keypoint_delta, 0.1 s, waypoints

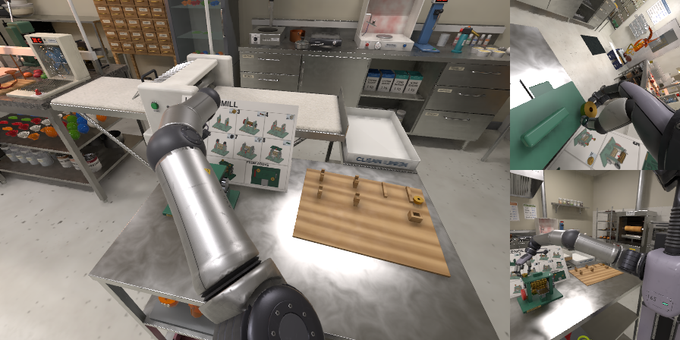R -226 433 578, -1 100 -1, -100 -1 0, 25, tips 13 21 104, 20 59 105, 5 58 105, -8 34 55. Base. Head -78 40. Camera 597, 0 65 76, 100 0 0

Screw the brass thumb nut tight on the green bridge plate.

R501499499480501492520501510t502525490i498487496m500487494r500500497 B500500500
